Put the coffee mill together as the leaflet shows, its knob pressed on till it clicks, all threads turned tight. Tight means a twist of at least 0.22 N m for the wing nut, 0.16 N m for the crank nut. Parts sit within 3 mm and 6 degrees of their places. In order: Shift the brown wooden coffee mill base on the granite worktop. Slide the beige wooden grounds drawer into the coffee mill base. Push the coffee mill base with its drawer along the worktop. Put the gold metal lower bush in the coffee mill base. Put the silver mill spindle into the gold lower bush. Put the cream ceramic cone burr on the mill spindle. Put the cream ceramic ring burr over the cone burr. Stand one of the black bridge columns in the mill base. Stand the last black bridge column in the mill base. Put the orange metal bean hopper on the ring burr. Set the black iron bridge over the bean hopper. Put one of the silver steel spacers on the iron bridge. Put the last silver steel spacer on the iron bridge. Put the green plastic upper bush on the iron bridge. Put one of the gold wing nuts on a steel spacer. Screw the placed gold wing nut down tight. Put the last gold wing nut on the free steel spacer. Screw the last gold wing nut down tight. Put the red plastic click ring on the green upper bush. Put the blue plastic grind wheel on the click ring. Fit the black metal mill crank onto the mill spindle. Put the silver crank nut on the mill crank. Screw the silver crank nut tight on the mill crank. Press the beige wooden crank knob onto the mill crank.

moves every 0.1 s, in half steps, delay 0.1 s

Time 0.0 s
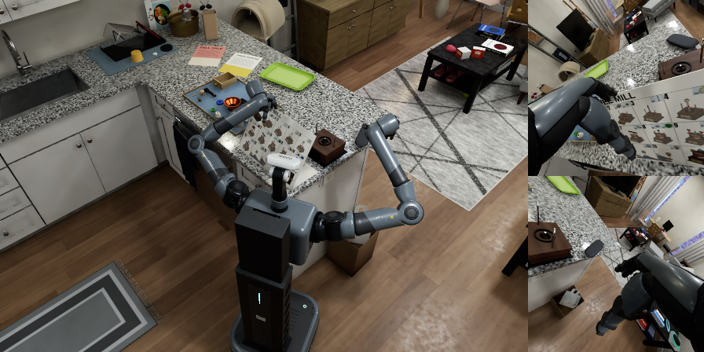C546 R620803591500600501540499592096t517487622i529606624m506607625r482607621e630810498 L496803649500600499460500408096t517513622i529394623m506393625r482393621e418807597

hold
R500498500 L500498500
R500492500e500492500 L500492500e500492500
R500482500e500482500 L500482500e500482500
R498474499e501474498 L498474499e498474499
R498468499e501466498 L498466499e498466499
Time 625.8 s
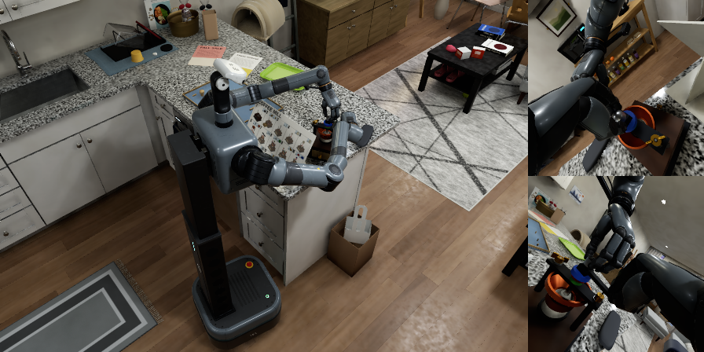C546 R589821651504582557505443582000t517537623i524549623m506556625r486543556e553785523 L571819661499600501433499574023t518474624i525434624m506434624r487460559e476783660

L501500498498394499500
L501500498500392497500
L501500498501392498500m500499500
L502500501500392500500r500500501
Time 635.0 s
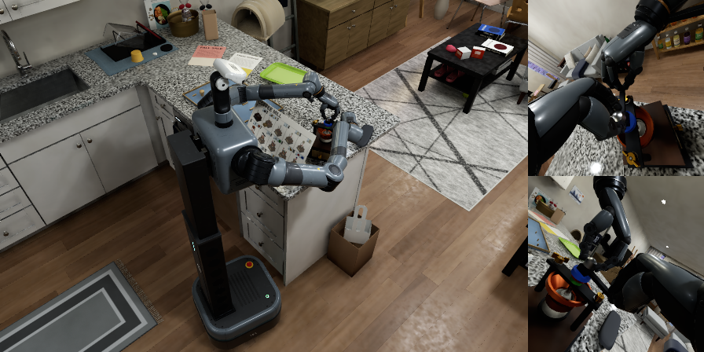C546 R589821651504582557505443582000t517536623i524548623m506556625r486543556e553785522 L571819660499600499400499497021t517472623i525435624m506435624r487460559e460786667

L503502500502392501500t500500501i500498501m500501501r500500508
L503500500503392500500t500499500i500499500m500500501
L502500501502398501500t500492498i500503499m500503499r500499504
L500500500502434501500t501484496i499508498m500506497r500499498
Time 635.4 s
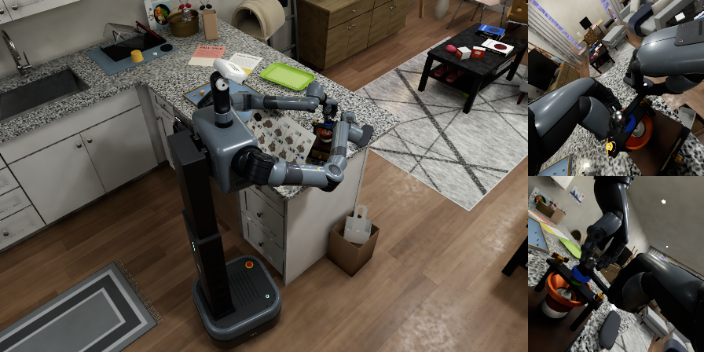C546 R589821651504582557505443582000t517536623i524548623m506556625r486543556e553785522 L571820660501600499434499425021t517472623i525434624m506435625r487460566e466792660

L500500500503480503500t502483495i499508498m500508497r500500497
L500500503502536504500t502486496r500500497
L499500504500582503500r500500497e447484540
L499500504500602500500t502484495i499507498m500508497
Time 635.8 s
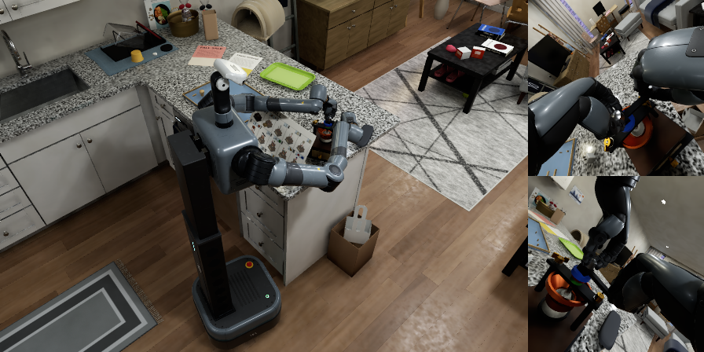C546 R589821651504582557505442582000t517536623i524548623m506556625r486543556e553785523 L571820660499600500432499426016t517469623i525437624m506436624r487459562e470793658

L500500503498608499500i499508498m500509497r500500497
L502502501498610499500
L502500501500608500500r500499497
L502500501498606499500
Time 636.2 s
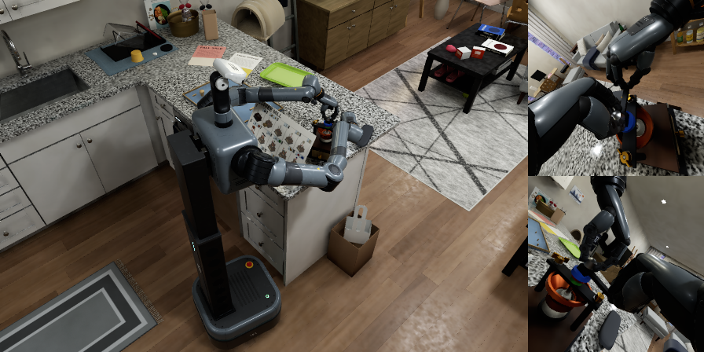C546 R589821651504582557505443582000t517536623i524548623m506556625r486543556e553785522 L571820660499600500400499498016t517469623i525437624m506437624r487459559e459788666

L503500500497604500500
L503500500497606500500t501483495m500508497r500499499
L504500498498608499500t501486496i500506498m500506497
L505500497498600499500t500494498i500503499m500503499
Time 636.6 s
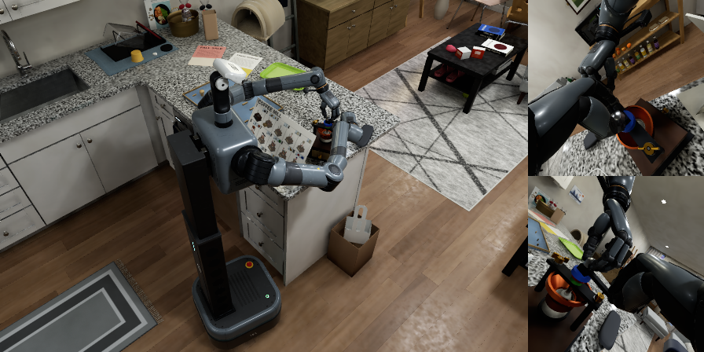C546 R589821651504582557505443582000t517536623i524548623m506556625r486543556e553784522 L571820661499600500429499570016t518469623i525437624m506437624r487458557e468781666

L504500495497592500500t500501500i500499500m500499500r500501501
L502500494497576500500
L502500494499542502500t499501500i500498500m500498500
L501500496500514500500i500498500m500498500
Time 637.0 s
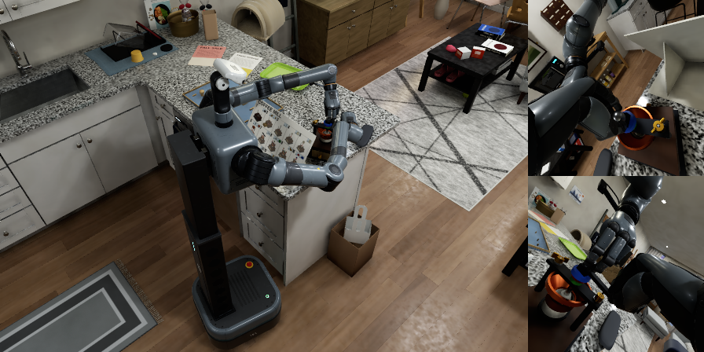C546 R589821651504582557505443582000t517536623i524548623m506556625r486543556e553784522 L571820660500600499481501598020t518473623i525436624m506436624r487459558e488771655

hold
hold
hold
hold
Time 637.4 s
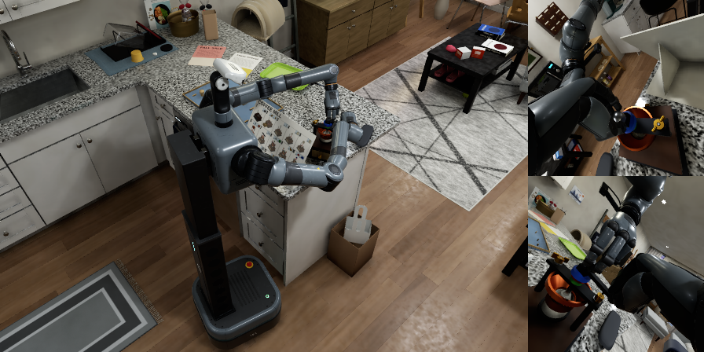C546 R589821651504582557505443582000t517536623i524548623m506556625r486543556e553784522 L571820660500600500484500599023t517474623i525434624m506434624r487459558e490770653

L503500497t501498499
Lt501497499
hold
Lt500496499
Lt500496499
hold
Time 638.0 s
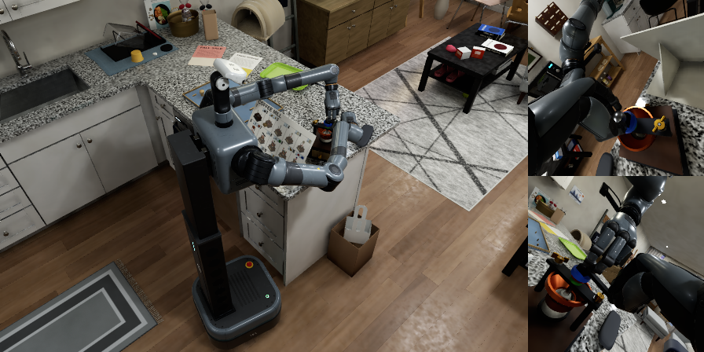C546 R589821651504582557505443582000t517536623i524548623m506556625r486543556e553784522 L571820660500600500484500599023t518474623i525434624m506434624r487459558e490770653

L501498498500476500500t500495499
L501498498502440501500
L500498500500420500500
L498498499498406499500e402540552
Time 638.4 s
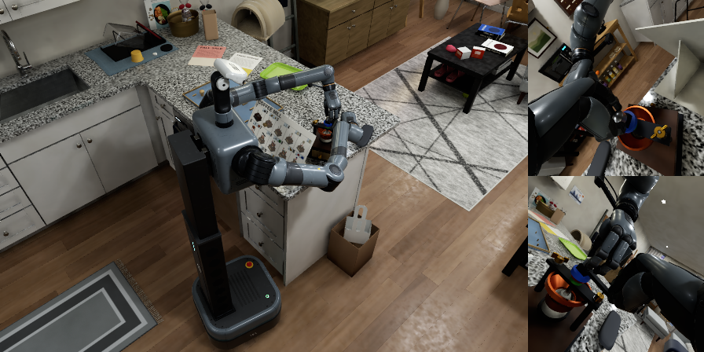C546 R589821651504582557505443582000t517537623i524548623m506556625r486543556e553784523 L572820660499600501456499590023t517474623i525434624m506434624r487459558e483775658

L500500497500396500500t501495499
L498500496500396500500t502495499
L501498496500398497500
L503500497500398497500
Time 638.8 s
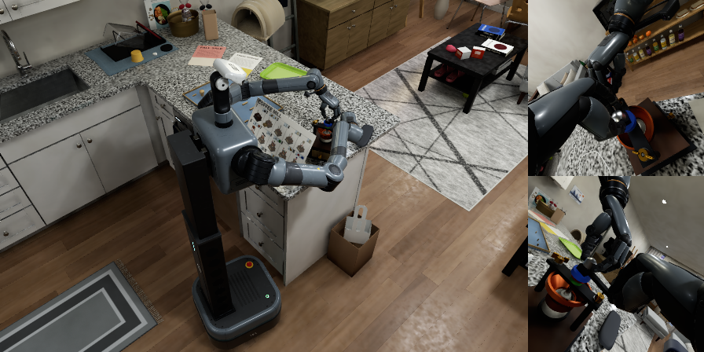C546 R589821651504582557505443582000t517536623i524548623m506556625r486543556e553785522 L571820660498600500406499534021t517472623i525434624m506434624r487459558e463782667

L504500498501396498500
L503500500501394498500
L503500500501394498500t500500501i500501500m500502500r500501509
L503500500503392500500t499503501i500503500m500504500
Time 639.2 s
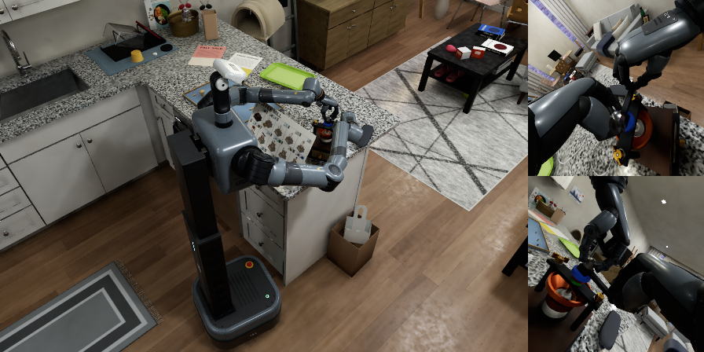C546 R589821651504582557505443582000t517536623i524548623m506556625r486543556e553785522 L571820660500600499410499457020t518471622i525434624m506434624r487459558e460787666

L503500500502396501500m500501500
L503500500502434501500t499500500i500501500
L501500498503482503500t500493499i500501500m500503499r500500499
L499500502502536501500t501485496i500504498m500508497r500500497
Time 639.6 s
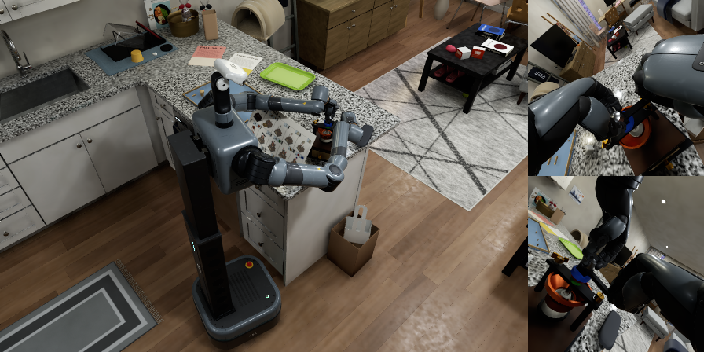C546 R589821651503582557505442582000t518537623i524548623m506556625r486543556e553785522 L572820659500600499449499414021t517473623i525436624m506435625r487460567e472791658

L499500502500582500500t501484495i500506498m500509496
L499500502500604500500t501488497i500504499m500508497r500500497e438478542
L500498503500608500500t500488496r500500497
L502498501498606499500t500486496i500504499m500509497r500500497
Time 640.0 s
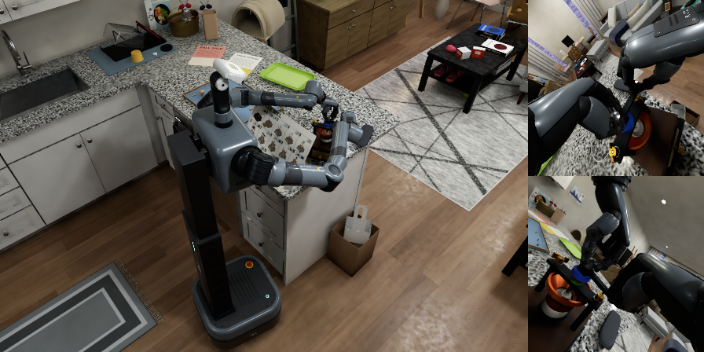C546 R589821651504582557505443582000t517536623i524548623m506556625r486543556e553785522 L571820659499600500409499459016t518469623i525438624m506436624r487460563e463789664

L502498501498604499500t500484495i500505498m500510496r500500497
L503498503498604499500r500500497
L504498501498604499500i500504499
L506498499498604499500i500503499r500499498
